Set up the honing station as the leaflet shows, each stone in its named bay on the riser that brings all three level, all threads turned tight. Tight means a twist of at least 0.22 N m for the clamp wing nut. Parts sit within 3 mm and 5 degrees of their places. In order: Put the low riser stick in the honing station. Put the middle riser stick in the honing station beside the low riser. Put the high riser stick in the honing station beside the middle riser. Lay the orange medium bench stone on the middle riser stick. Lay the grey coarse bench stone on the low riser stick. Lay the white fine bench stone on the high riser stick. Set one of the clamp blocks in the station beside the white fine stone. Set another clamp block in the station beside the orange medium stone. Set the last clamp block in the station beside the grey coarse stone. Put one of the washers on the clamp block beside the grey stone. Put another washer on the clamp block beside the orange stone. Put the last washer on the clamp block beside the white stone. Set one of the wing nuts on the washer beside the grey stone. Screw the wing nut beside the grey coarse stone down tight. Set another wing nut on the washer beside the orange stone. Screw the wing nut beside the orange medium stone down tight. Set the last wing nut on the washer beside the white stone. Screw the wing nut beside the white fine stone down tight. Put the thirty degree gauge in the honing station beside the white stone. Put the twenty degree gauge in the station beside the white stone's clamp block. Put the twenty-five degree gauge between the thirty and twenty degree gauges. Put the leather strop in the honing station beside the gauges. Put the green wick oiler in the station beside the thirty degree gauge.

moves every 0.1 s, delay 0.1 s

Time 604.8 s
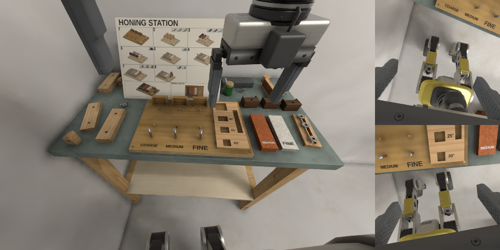C548 R528542300500600500600500509110e598503293 L467515279500600500600500508110e401475252 E495548

hold
B500500498
B500500492
B500500485
B500500477
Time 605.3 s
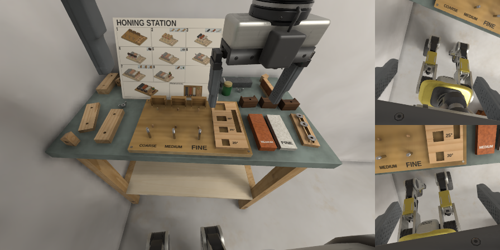C548 R528542300500600500600500509110e597503293 L467515279500600500600500508110e401475252 E495548

B500500470
B500500463
R501500500 B500500456
L501500500 B500500450
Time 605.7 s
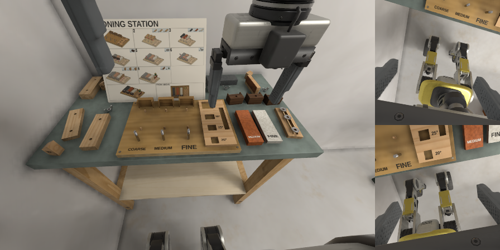C548 R528542300500600500600500508110e596503294 L467515279500600500600500508110e401475251 E495548

B500500444
B500500439
B500500434
B500500430
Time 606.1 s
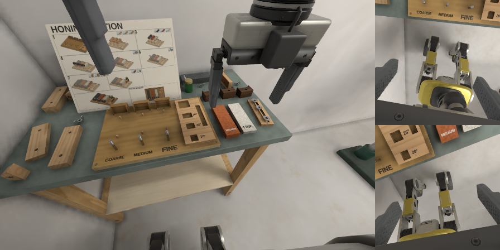C548 R528542300500600500600500509110e596503295 L467515279500600500600500508110e401475250 E495548

B500500426
B500500423
B500500421
B500500419
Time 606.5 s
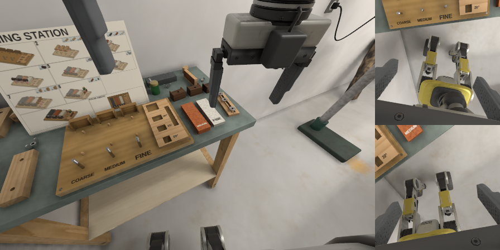C548 R528542300500600500600500508110e595503295 L467515279500600500600500508110e401475249 E495548

B500500418
B500500419
B500500419
L500500500 B500500420
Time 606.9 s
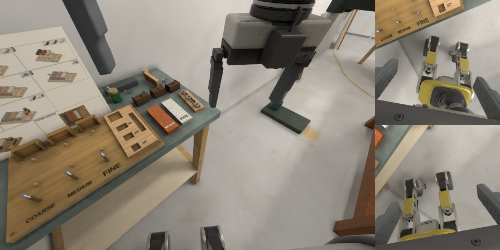C548 R528542300500600500600500508110e595503295 L467515279500600500600500508110e400475249 E495548

B500500422
B500500425
B500500428
B500500432
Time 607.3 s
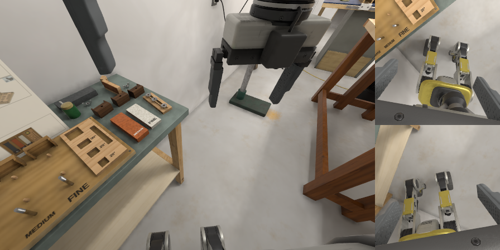C548 R528542300500600500600500509110e596503295 L467515279500600500600500508110e401475250 E495548

B500500437
B500500442
B500500447
B500500453
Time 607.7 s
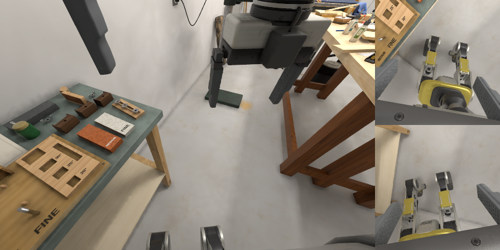C548 R528542300500600500600500509110e596503294 L467515279500600500600500508110e401475251 E495548

B500500460
B500500467
B500500474
L499500500 B500500481
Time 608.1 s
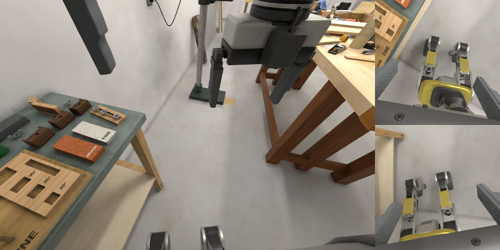C548 R528542300500600500600500509110e597503293 L467515279500600500600500508110e401475252 E495548

B500500489
R499500500 B501500496
B510500500
B524500501
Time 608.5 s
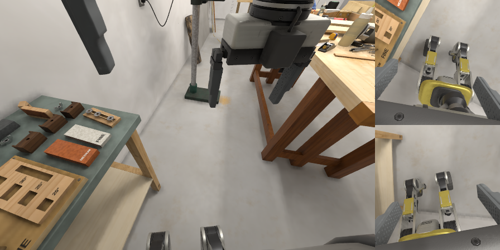C548 R528541300500600500600500509110e598503292 L467515279500600500600500508110e401475253 E495548

B539500500
B549500499
B555500500
B554500500
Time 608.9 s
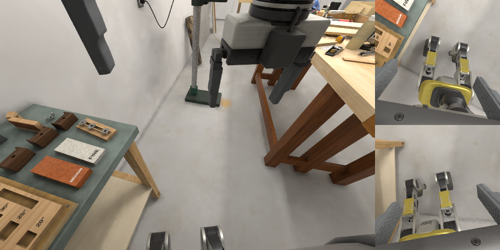C548 R528542300500600500600500508110e598503290 L467515279500600500600500508110e402475249 E495548

B548500500
B538500500
B524500500
hold
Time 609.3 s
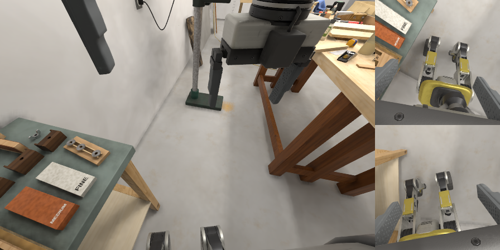C548 R528542300500600500600500508110e598503291 L467515279500600500600500508110e402475251 E495548

B500500505
B498500513
B499500521
B500500529
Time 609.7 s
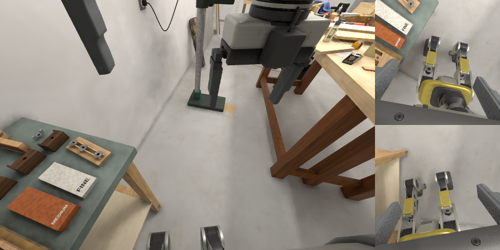C548 R528542300500600500600500509110e598503292 L467515279500600500600500508110e402475254 E495548

R499500500 B501500537
L499500499 B501500544
B500500551
B500500557
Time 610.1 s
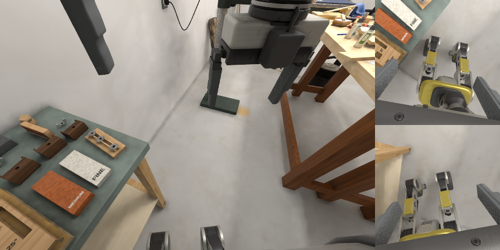C548 R527542300500600500600500508110e599503291 L467515279500600500600500508110e402475254 E495548

B500500563
B500500568
B500500572
B500500575
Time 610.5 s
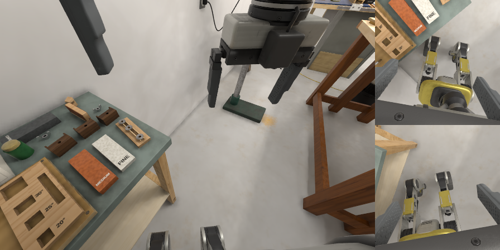C548 R527542300500600500600500508110e599503290 L467515279500600500600500508110e402475255 E495548

B500500578
B500500580
B500500581
B500500581
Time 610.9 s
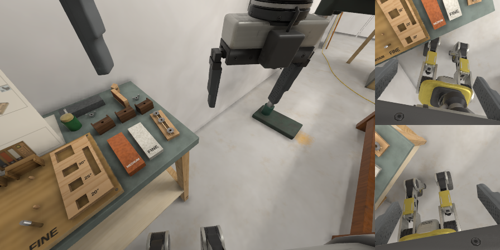C548 R527542300500600500600500508110e600503290 L467515279500600500600500508110e402475256 E495548

B500500580
B500500578
B500500576
B500500572
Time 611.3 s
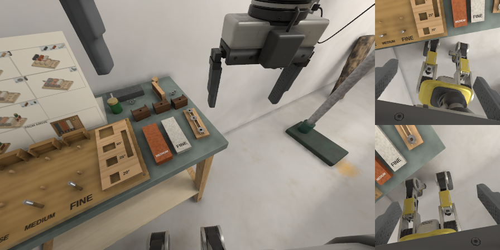C548 R527542300500600500600500508110e600503290 L467515279500600500600500508110e402475255 E495548

B500500568
B500500563
B500500558
B500500551
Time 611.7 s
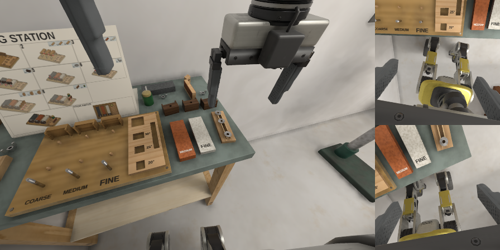C548 R527542300500600500600500508110e599503291 L467515279500600500600500508110e402475255 E495548

B500500544
B500500537
B500500530
B500500522
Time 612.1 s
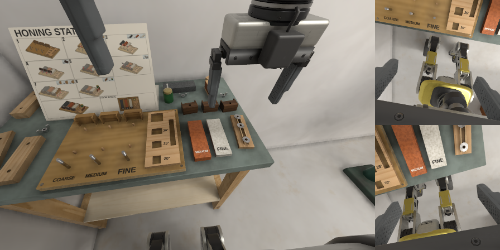C548 R527542300500600500600500508110e598503292 L467515279500600500600500508110e402475254 E495548

B500500513
R501500500 L501500500
hold
hold
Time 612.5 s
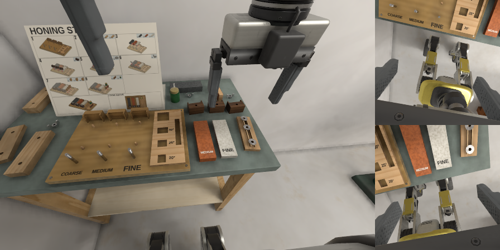C548 R528542300500600500600500508110e597503293 L467515279500600500600500508110e401475252 E495548

hold
hold
L492504502500493500500
L482510505500484500500
L470516510500473500500
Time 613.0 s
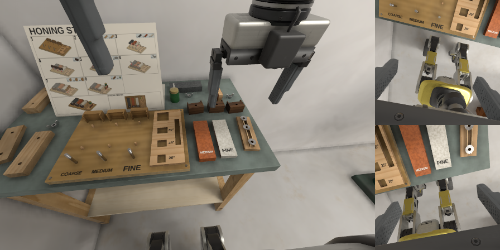C548 R528542300500600500600500509110e597503293 L466516280500600500599500513110e400475252 E495548

L461521513500464500496e476517483
L455524514500459500500e474521481
L453525514500457500496e472529487
L453525514500457500500e474532489
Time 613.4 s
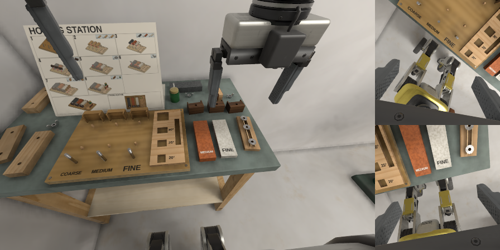C548 R528541300500600500600500509110e598503293 L450525285500600500580500559106e390483246 E495548

L453526515500457501500e477531488
L453526515500456501500e480534490
L453525515500456501497
L452525515500457501500
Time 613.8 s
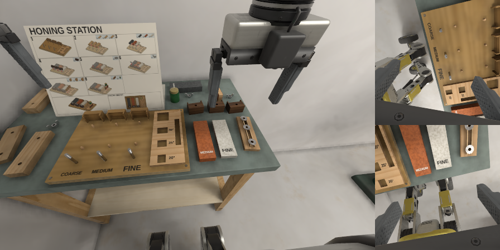C548 R528542300500600500600500509110e598503293 L429536291501600500526500597105e379498241 E495548

L452525515500457501500
L452525515500456501500
L452525515500456501497
L453525515500457501500
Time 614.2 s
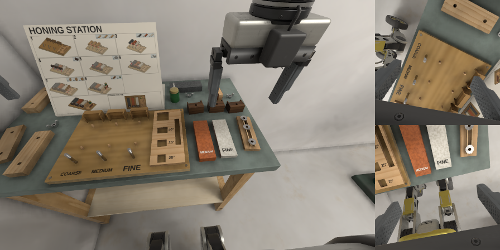C548 R528541300500600500600500509110e598503293 L408547298500600499460501592102e374510236 E495548

L453525516501457501500
L452525516501456501500
L452525516500456500496e498512502
L452525516501456500500e499509506
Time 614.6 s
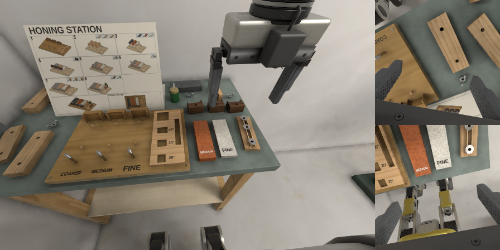C548 R528541300500600500600500508110e598503293 L387559304500600499412501547099e372516234 E495548

L452526515500457501500e501503509
L456526515500460501500e502502513
L461528514501465501500
L473531511501476501500
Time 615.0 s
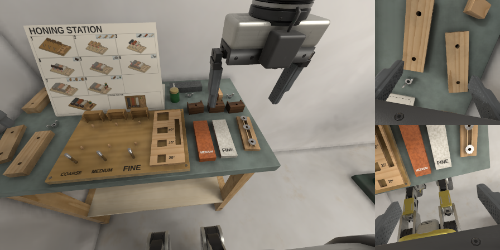C548 R528541300500600500600500508110e598503293 L366571310501600499401501484095e373519239 E495548

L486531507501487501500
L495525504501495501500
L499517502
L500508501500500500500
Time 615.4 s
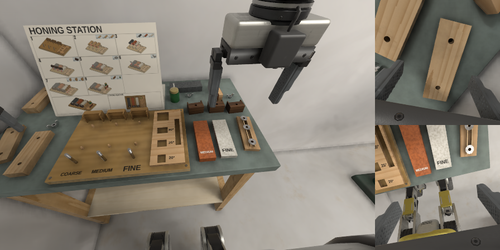C548 R528541300500600500600500508110e598503293 L358584313500600500408500460095e373521242 E495548

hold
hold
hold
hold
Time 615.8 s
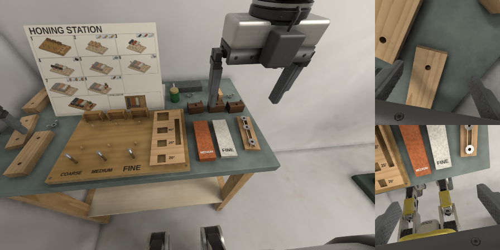C548 R528541300500600500600500508110e598503293 L358586313500600500408500460095e373521243 E495548

L500499508501500500488
L499498516500501500470
L498498523
L497500525500501500494
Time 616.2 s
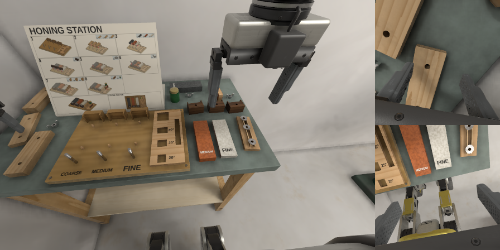C548 R528541300500600500600500509110e598503293 L358586316500600500408500461065e374521247 E495548

L498501521
L499501514
L499501507
hold
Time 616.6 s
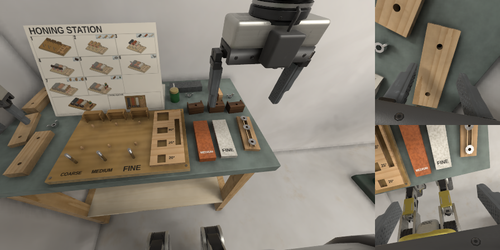C548 R528541300500600500600500509110e598503293 L357586325500600500408500462059e378520257 E495548

L500500500
hold
L500501500
L500507504500501500500
L501514507
L501518505
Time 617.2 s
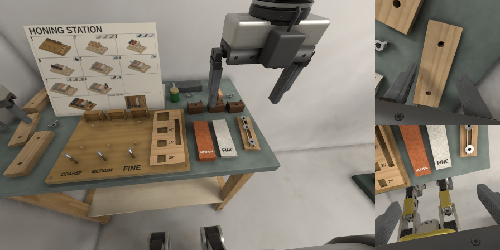C548 R528541300500600500600500509110e598503293 L357587326500600500407500462059e379521259 E495548

L500516501
L500509500
L500503500
hold
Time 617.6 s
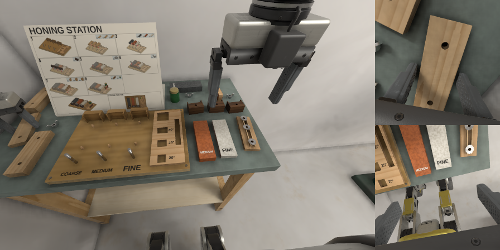C548 R528541300500600500600500509110e598503293 L357594328500600500407500463059e380523261 E495548

L500500500500500500460
L500500500500500500460
L500500500500500500460
L500500500500500500490
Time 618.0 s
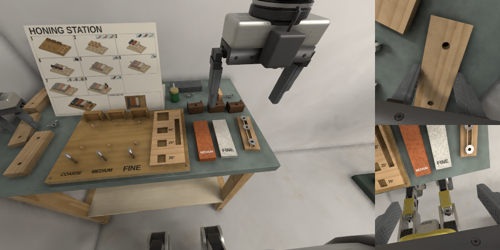C548 R528541300500600500600500508110e598503293 L357594328500600500407500463047e380523261 E495548

L500500500500500500490
L500500500500500500490
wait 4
L500487500
L501473500
L509466498500501500500
L520468496500503500500
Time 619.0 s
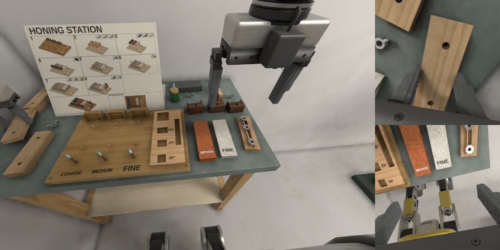C548 R528541300500600500600500508110e598503293 L358586328500600500407500463047e379521260 E495548

L534478494500505500500
L546489491500506500500
L553496490499507500500
L555498490499507499500
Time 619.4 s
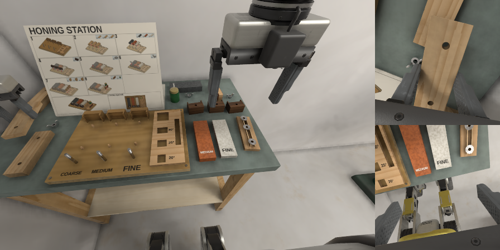C548 R528541300500600500600500508110e598503293 L375578325499600501405500470047e377517253 E495548

L556500490500507499500
L556500490500507499500e501495501
L555500490500507499500e504492507
L553501490499507500500
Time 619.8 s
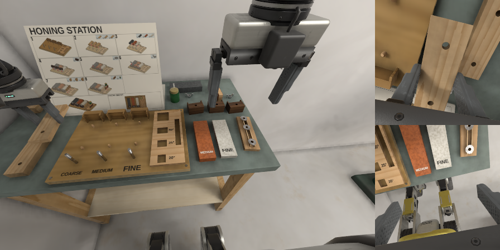C548 R528542300500600500600500509110e598503293 L399578320500600501402500481047e376517251 E495548

L545502491499506500500
L536503493500505499500
L525504496500503499500
L515505498
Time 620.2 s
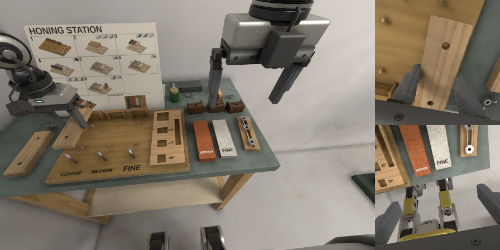C548 R528542300500600500600500508110e598503293 L417579316500600500401500489047e379514256 E495548

L506503499500501499500
L501501499
hold
L500500500
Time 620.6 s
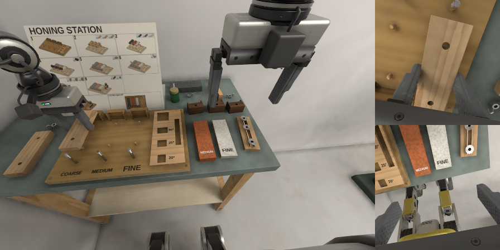C548 R528542300500600500600500509110e598503293 L420580316501600500400501490047e379514257 E495548

hold
L500501500
L500503500499501501500
L500505500
L500507500500500500500
L500512500
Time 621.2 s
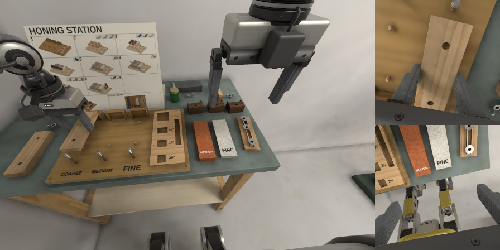C548 R528542300500600500600500508110e598503293 L420581316500600499400500491047e379514258 E495548

L500516500
L500514500
L500510500
L500508500
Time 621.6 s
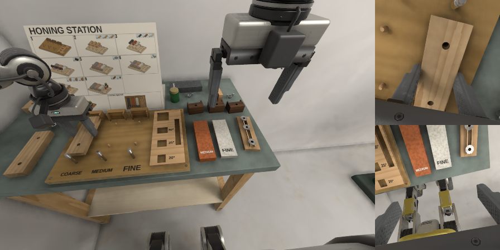C548 R528542300500600500600500508110e598503293 L420587316500600500400500491047e379516258 E495548

L500507500
L500505500
L500502500
hold
hold
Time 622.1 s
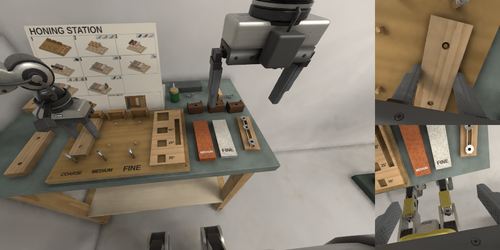C548 R528542300500600500600500508110e597503293 L420589316500600500400500491047e379517259 E495548

L500502500500500500510
L500502500500500500509
hold
hold
L500491500
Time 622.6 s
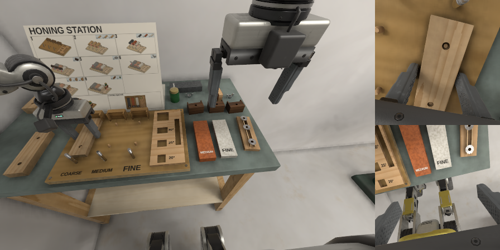C548 R528542300500600500600500508110e598503293 L420590316500600500400500491056e379517259 E495548

L500474500e500489496
L491470496
L474481490500499500500
L459494485
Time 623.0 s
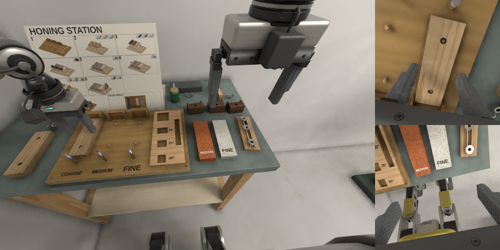C548 R528542300500600500600500509110e597503293 L418582315500600500400500491056e378515256 E495548

L453501482500499500500
L452505481500499500500
L453506482500498500500
L457508484
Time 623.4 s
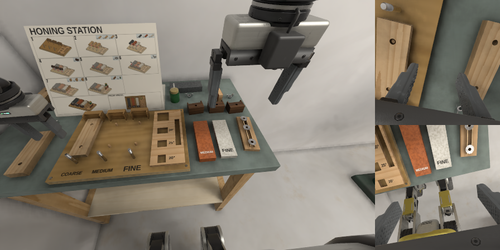C548 R528542300500600500600500509110e598503293 L399581308500600500401500489056e373521241 E495548

L464509486
L476509490
L486509495500499501500
L494507498
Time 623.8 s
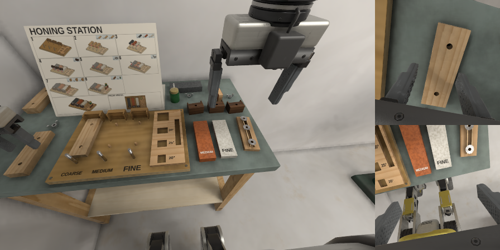C548 R528542300500600500600500508110e598503293 L383584302501600500401501488056e371526231 E495548

L498504499
hold
hold
hold
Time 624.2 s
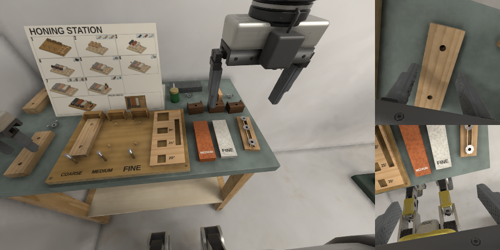C548 R528542300500600500600500508110e598503293 L382586301500600500401500487056e371527230 E495548

L500504505
L499509509
L499516507
L500520503
